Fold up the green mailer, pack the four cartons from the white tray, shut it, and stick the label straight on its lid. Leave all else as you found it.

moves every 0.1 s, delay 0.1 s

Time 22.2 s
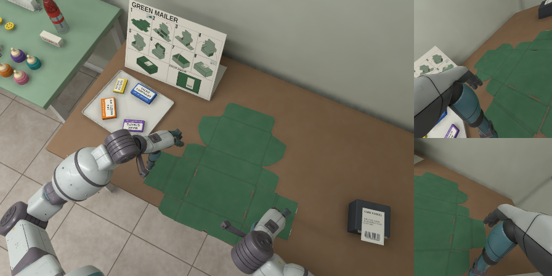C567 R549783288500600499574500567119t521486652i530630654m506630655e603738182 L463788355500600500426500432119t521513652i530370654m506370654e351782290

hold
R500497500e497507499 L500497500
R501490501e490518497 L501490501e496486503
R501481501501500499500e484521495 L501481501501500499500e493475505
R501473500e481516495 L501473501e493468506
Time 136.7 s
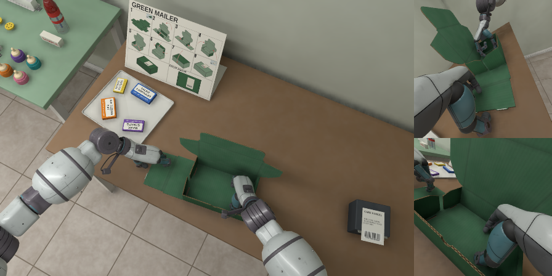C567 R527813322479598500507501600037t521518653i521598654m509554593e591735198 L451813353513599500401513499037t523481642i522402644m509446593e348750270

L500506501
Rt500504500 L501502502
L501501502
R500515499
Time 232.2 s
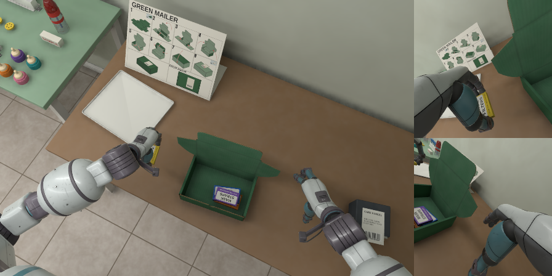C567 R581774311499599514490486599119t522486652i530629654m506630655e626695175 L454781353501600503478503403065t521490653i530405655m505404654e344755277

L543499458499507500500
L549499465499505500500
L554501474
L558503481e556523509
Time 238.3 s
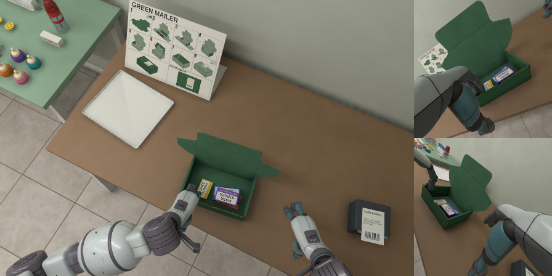C567 R570774283498599513490487599119t522486652i530629654m506630655e616695148 L486787303501600502469502405086t521495653i530389655m505389654e372774250

Rt500509502i500496501m500496500 Lt500497500i500503499m500502500
Rt500511501i500493501m500493500 Lt500495501i500501500
Rt500511501i500491501m500490500 Lt500499500i500501500
Rt500511500i500490500m500489500 Li500501500
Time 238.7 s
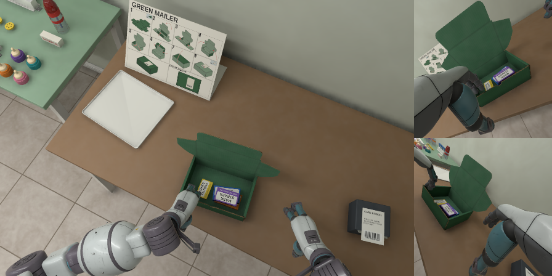C567 R570774283498599513490487599107t522496654i530623655m506625655e615695147 L486787303501600502469502405081t522492653i530390655m505391654e372774250

Rt499509500i500490500m500489500 Lt500501500
Rt499503500i500490500m500489500
Rt500503500i500497500m500495500
Ri500497500m500496500
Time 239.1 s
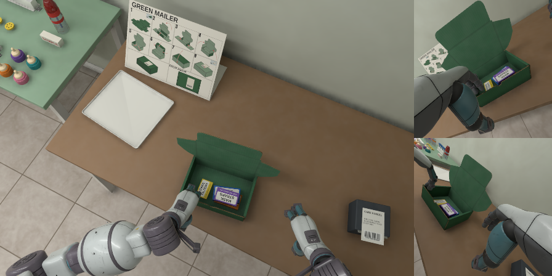C567 R570774283498599513490487599086t521506654i530612655m506612655e615695148 L486787303501600502469502405081t521493653i530392654m505391654e372774250

Rt500504500i500499500m499500500
Rt500498500i500501500
Rt500500499i500499500m500499500
Rt500506500i500496500m500497500
Rt500499500i500501500m501500500
Rt500499500i500500499m500500499
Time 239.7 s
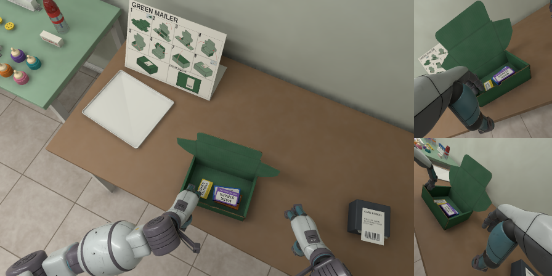C567 R570774283498599513490487599077t522510653i530607655m506608655e615695148 L486787303501600502469502405081t521493653i530392654m505391654e372774250

Ri500501500m500501500 L500498501500507500500
L501496501500516500500
L500493502500522500500
Rm500499500 L500493502499524500500
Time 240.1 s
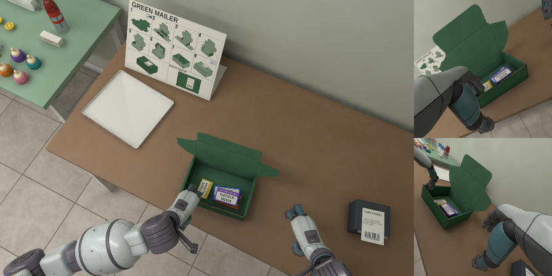C567 R570774283498599513490487599081t521507653i530609655m506609655e615695147 L486786303500600502457502410081t521493653i530392654m505391654e367771254

R498495510500504507500 L500493503499524500500
R496488524500510516500 L501494503499524499500
R496483535501515522500 L501499503499521499500
R494483538501516523500 L501506503499516499500
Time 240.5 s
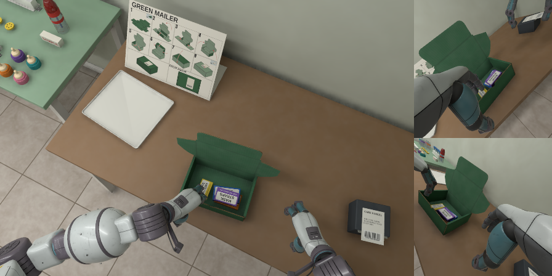C567 R569771289486598514501486599081t521508653i530609655m506608655e615697152 L487784304500600501430501429081t521493653i530392654m505391654e360763261

R494483537501516524500 L500515501499510500500
R494483536501516524500 L500520500
R499486542501513518500 L500520499
R506492550501508510500e495517538 L500516500
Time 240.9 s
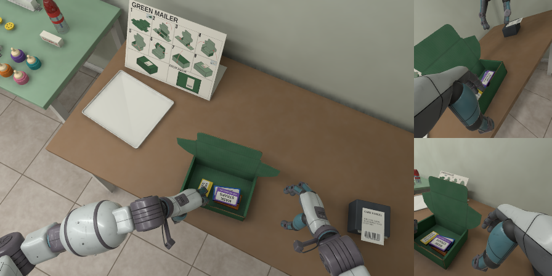C567 R565764304459589520527490596081t521508653i530609655m506608655e614704161 L487790305499600500422499438081t521493653i530392654m505391654e357763261

R503507550e492518542 L500510501
R496523541
R491525525
R495514510 Li499498500
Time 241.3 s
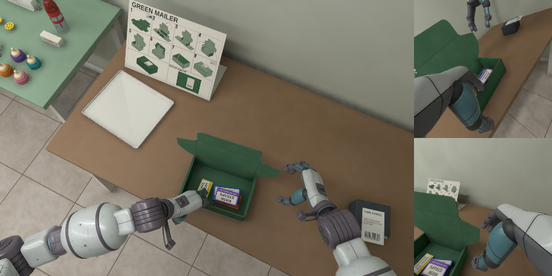C567 R565768322455586522531492595081t521508653i530609655m506608655e610711176 L487793305500600501422500438080t521493653i531393654m505391654e357763260

Li499497500m501501501
hold
R500501499500500500500 Li499497500
hold
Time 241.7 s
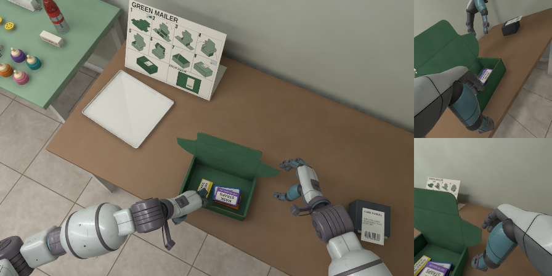C567 R564770323455586523531491595081t521508653i530609655m506608655e610712176 L487793305500600501422501438081t521493653i530393655m506390654e357763259

Li499497500m501502501
hold
Li499496500
R501500501 Lm501503500
hold
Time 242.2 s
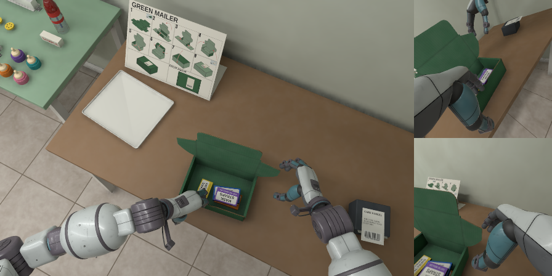C567 R564770323455586523531491595081t521508653i530609655m506608655e610712176 L487793305500600501422501438081t521493653i530393655m506391655e357763259

Li499496500
Li499495500
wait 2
L500504500
L500506500i499494499m500504500
R500500501 L500507500
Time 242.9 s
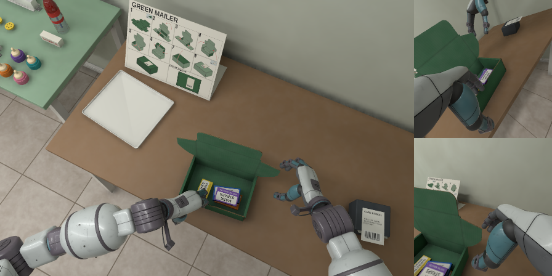C567 R564770324455586523531491595081t521508653i530609655m506608655e610712176 L487793305501600501422501438080t521493653i530393655m506391654e357763259

L500508500
L499508500i500493499m501504500
L499509500
hold
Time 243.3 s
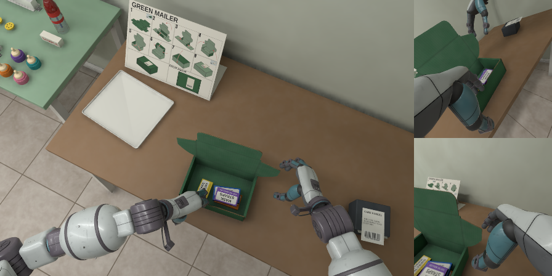C567 R564770324455586523531491595081t521508653i530609655m506608655e610712176 L487793305501600502422502438081t521493653i530393654m505391654e356763259

hold
R493515505 Li500492500m502504501
R485530508 L500508500
R480538507 L500509500i500492500m502505501
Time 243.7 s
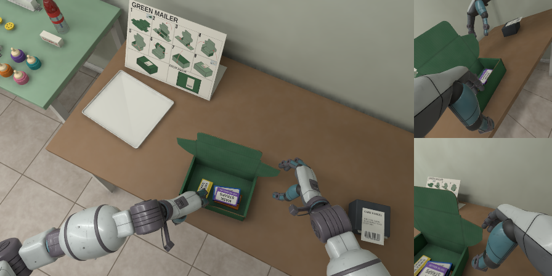C567 R561775325455586522531492595081t521508653i530609655m506608655e608715178 L487793305502600502422503438081t521493653i530393654m506390654e356763258

R484530502
R489518489 Li500491500
R493508477
R491502471 Li499491499
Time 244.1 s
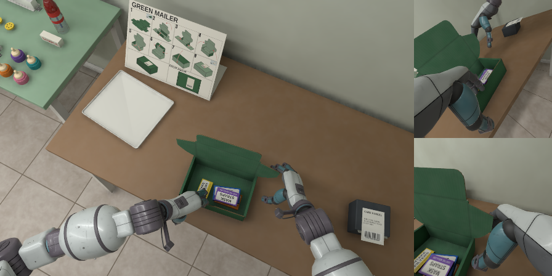C567 R556784321455587523531491595081t521508653i530609655m506608655e606720176 L487793305502600503422503438081t521493653i530393655m506390654e356763258

R486503473e504499478 Li499490499m501506502
R480504478e501502484 L500510500
R475504484i501496500e498506490
R471500493i501494500e495510498 Li499489499m501506501
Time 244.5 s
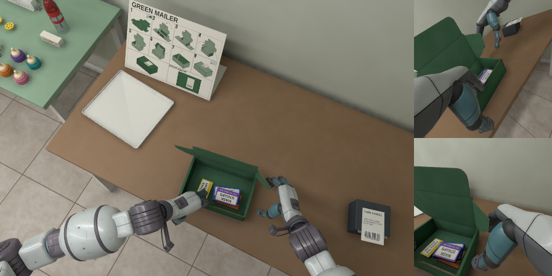C567 R549785311456587523532491594082t521508653i529612655m506608655e607721168 L487793305502600503422503438080t521493653i530394655m506391655e356764258

R470498500e494512505 L500509500m501506501
R472497506i501493500e494512511 Li499488499
R478497509e494509512 Li499488499
R497498505e500500505 Li499488499
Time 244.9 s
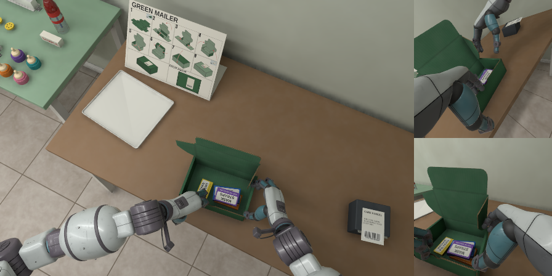C567 R539784312455587523532491594079t521508653i529606654m506608655e604726171 L487793305502600503422503438080t521493653i530393655m505391655e356764258

R514498500i501499500e505491496
R527501498i501500500e508486492 Li499488498m502507500
R528499502i501502500e507486495 L500510500i499488498
R527495505e507485497 Lm502508500
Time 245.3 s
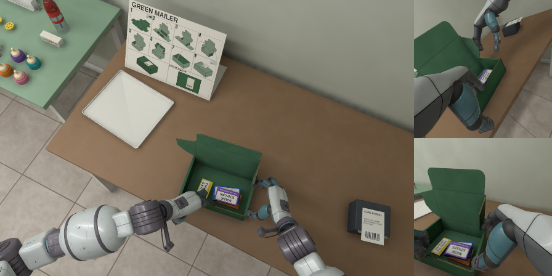C567 R545783311455587523531491594079t521508653i530604654m506608655e606723170 L487793305502600503422503438081t521493653i530392655m506390654e356764258

R523490505i500503500e507485498
R522485505 Li499487499
R520485503i499502500
R513490503 Lm502508501
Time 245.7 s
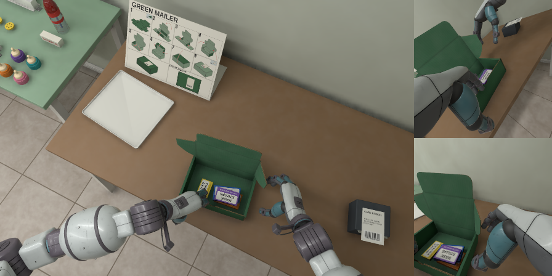C567 R555778313455586523531491595080t521508653i530608654m506608655e609716169 L487793305502600503422503438081t521493653i530392654m506390654e356764258

R506497502
Lm502509501
hold
R501500501 Lm502510501
R497499489 L500502500496499503500i498487499
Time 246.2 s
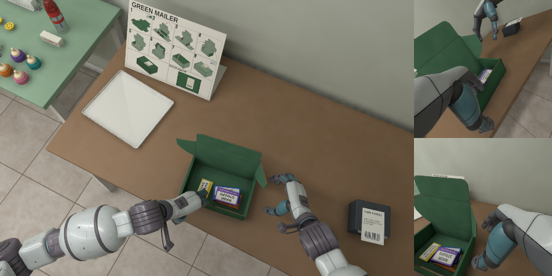C567 R556777313455586523531491595080t521508653i530608654m506608655e609715169 L487793305502600503422503438081t521493653i530392654m506390654e356764258

R490495469 L500489500
R481494459500497497500 L501477500495499504500
R471494464499492493500 L502467500496499503500m501511499
R462499476497487488500 L494466510495495499500
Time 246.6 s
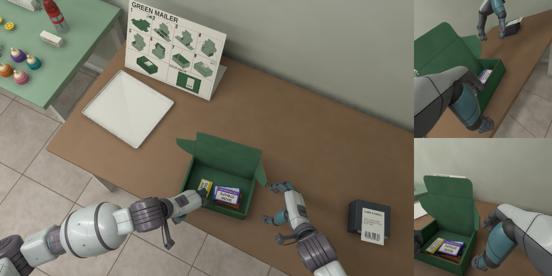C567 R553775304456587523530491595080t521508653i530608654m506608655e611713161 L487789305500600500422500438083t521493653i530389655m506390656e358763261

R455503486496483484500e499501521 L478472529493489492500i499492499m501511498
R452504492495480481500 L465476545492483486500m501510498
R451504493495479480500 L459478550491481484500i500503500m500501499
R451504492495479480500 L460478548492481483500i501509501m499493500
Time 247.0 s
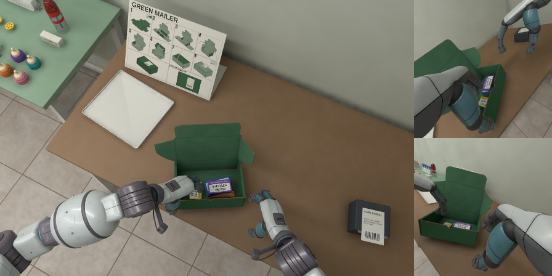C567 R538776296471595512508490599080t521508653i530608654m506608655e611712166 L481777313509599492431501428082t522493653i528381654m507400654e353759263

R453504490495480481500 L461478547492481483500i501509501m499492500
R462511494496483484500 L461479547492480484500i501506500m499494500
R476524501497489489500 L460479548492480484500
R490534506498494495500 L472483550493484486500m499498500
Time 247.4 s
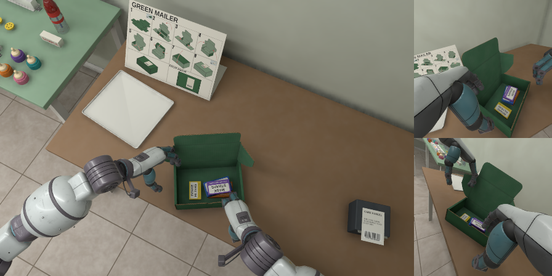C567 R519779292497600502477498597080t521508653i530608654m506608655e606719183 L464765334538592487456506410080t522493653i530391655m506393654e340756256

R497536504e493513506 L493491553496490491500
R501530502500500500500e495509500 L515503548
R501523500 L527522533
R501514500 L525527516
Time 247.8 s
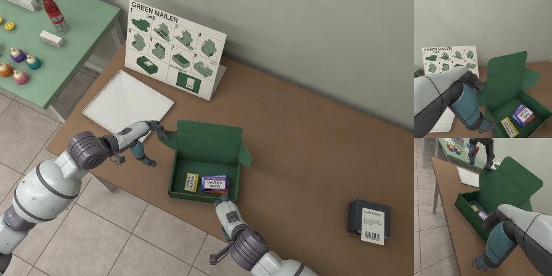C567 R518791294500600500474500597080t521508653i530608654m506608655e603723185 L463762354550586488467505406081t522493653i530392654m506391654e348757262

L513520504
R499501500 L503504500501499500500
hold
hold
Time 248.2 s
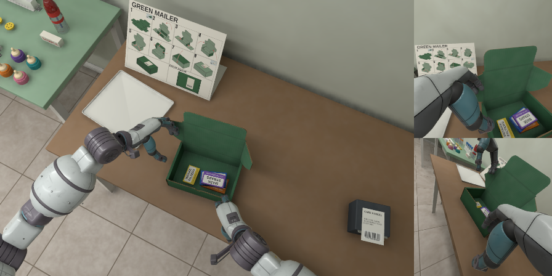C567 R518794294500600500474500597080t521508653i530608654m506608655e603724185 L468768357549586488468505406081t522493653i530392654m505391654e351759262

R501501500 L501502500
hold
R501501500 L501502500
hold
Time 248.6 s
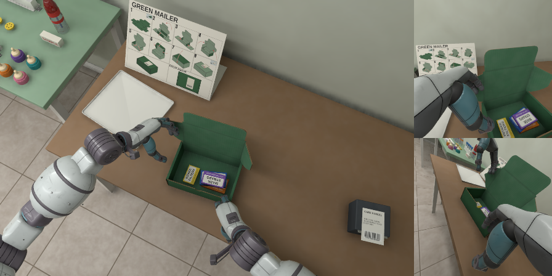C567 R518794293500600500474500597080t521508653i530608654m506608655e603724185 L468769356549586488468506405081t522493653i530392654m505391654e351759262

Lm501500500
L500501501
hold
hold
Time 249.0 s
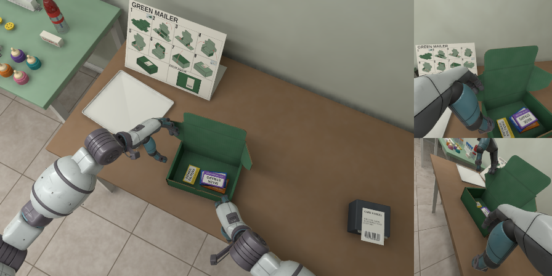C567 R518794293500600500475500597080t521508653i530608654m506608655e603724184 L468769357549586488468506405081t522493653i530392654m506391654e351759262

Lm499500500
hold
R500503500
R500506500
R500508500
R500508500
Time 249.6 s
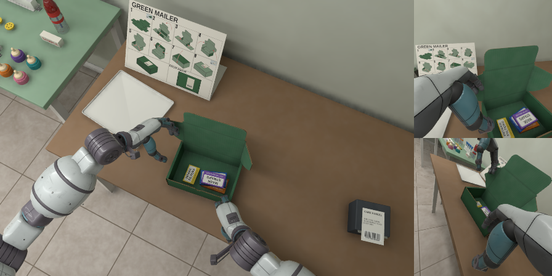C567 R518795293500600500475500597080t521508653i530608654m506608655e602725184 L468769357549586488468506405081t522493653i530392654m505391654e351759262

R500508500
R500507500
R500505500
hold
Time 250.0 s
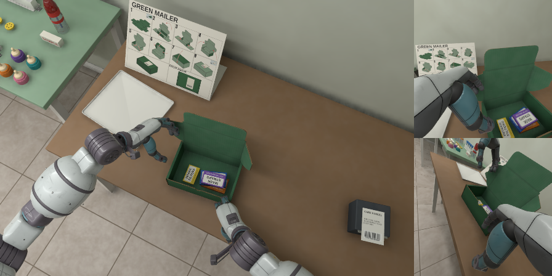C567 R518798294500600500475500597080t521508653i530608654m506608655e602726184 L468769357549586488468506405081t522493653i530392654m505392654e351759262

hold
hold
R498484499 L489496492
R495470500 L476493487
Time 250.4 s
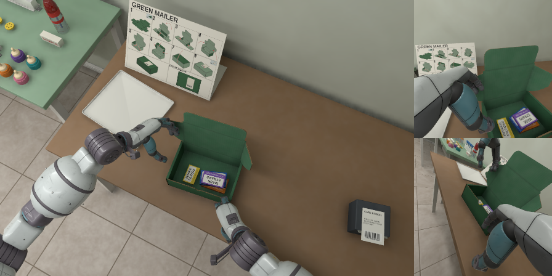C567 R518799293500600500475500597080t521508653i530608654m506608655e602726184 L468769356549586488468506405081t522493653i530392654m505392654e350759261

R488465507 L462488493501500500500
R480474514 L457487505501500499500
R472482524 L459487518502500499500
R471490530e483508540 L468489527502500500500
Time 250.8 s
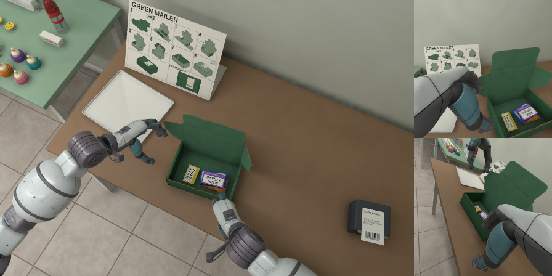C567 R514787296500600501475499597080t521508653i530608654m506608655e601724189 L455765354550586490468507405081t522493653i530392654m505392654e340755257

R479502528 L489494536
R491510521 L509499541
R498510511 L524513531
L526526515
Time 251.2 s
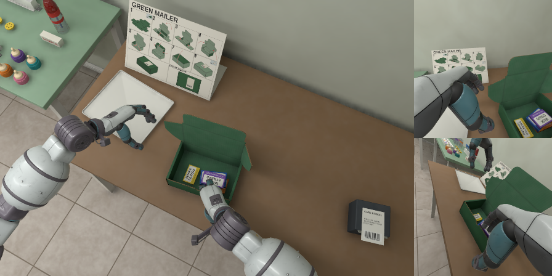C567 R505788307500600499475501597080t521508653i530608654m506608655e595728202 L450762369550586490468508406081t522493653i530392654m505391654e344751265

L517523503
hold
hold
hold
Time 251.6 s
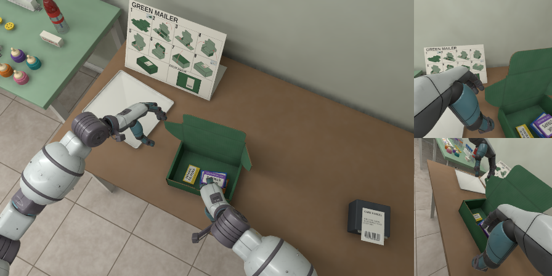C567 R505788307500600500474500597080t521508653i530608654m506608655e595728202 L456769371550586491468508406081t522493653i530392654m505392654e348754266

hold
hold
hold
L500499499
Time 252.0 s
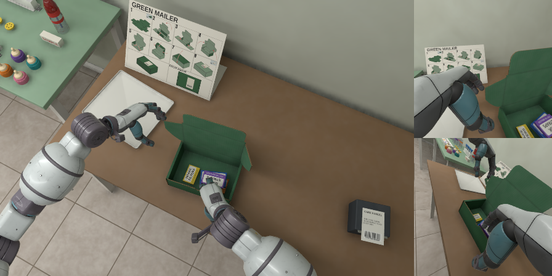C567 R505788307500600500475500597080t521508653i530608654m506608655e595728202 L456769371550586491468508406081t522493653i530392654m505392654e348754265

hold
hold
hold
R499507500500501500500
R498514501500502500500
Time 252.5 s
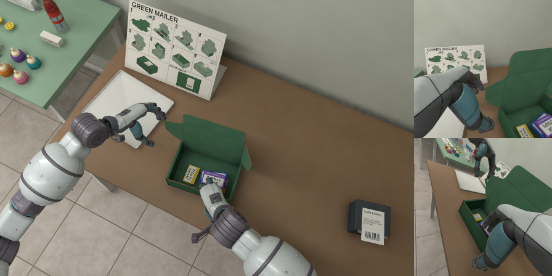C567 R505788307500600500475500597080t521508653i530608654m506608655e595729201 L456769371550586491468508406081t522493653i530392654m505392654e347754265

R498517500
R499512500
R500506500
hold
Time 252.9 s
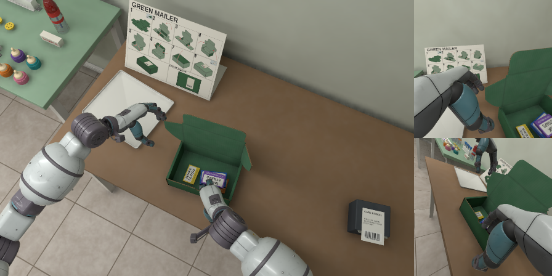C567 R504793307500600500476500597080t521508653i530608654m506608654e593731201 L456769371550586491468508406081t522493653i530392654m505392654e347754265

R500502500m500501500
hold
L500500501
R500503500
R500506500
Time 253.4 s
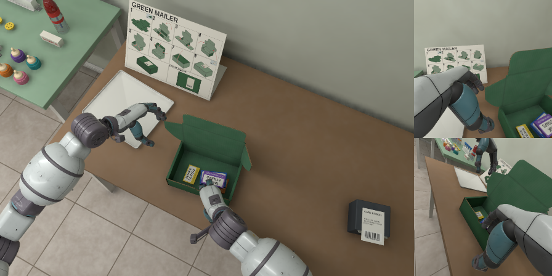C567 R504793307500600501476499597080t521508653i530608654m506608654e593732201 L456769371550586491468508406081t522493653i530392654m505392654e348754265

R500507500m500502501
R500508499
R500508499
R500509499m500503502
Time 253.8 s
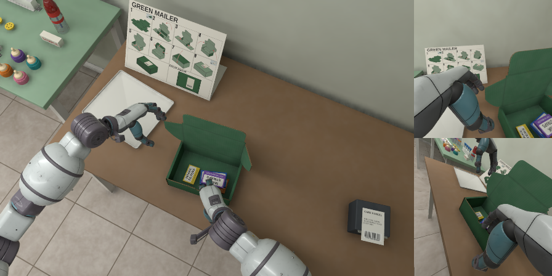C567 R504794307500600502476498597080t521508653i530608654m506607653e593732200 L456769371550586491468509406081t522493653i530392654m505392654e348754265

hold
Rm500504502
hold
Rm500505503
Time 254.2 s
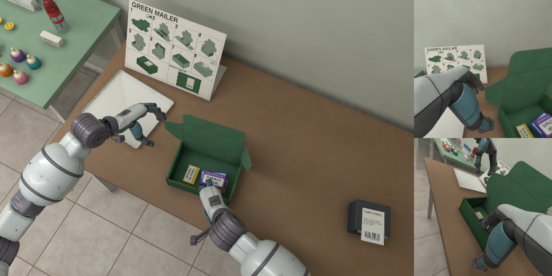C567 R504794307500600503476497597080t521508653i530608654m506607654e593732200 L456769371550586491468508406081t522493653i530392654m505392654e348754265

hold
R501509500 L502502501
R501510500m500506503 L509515499
L517529497
Rm500507503 L519535494500501500500
L515530491
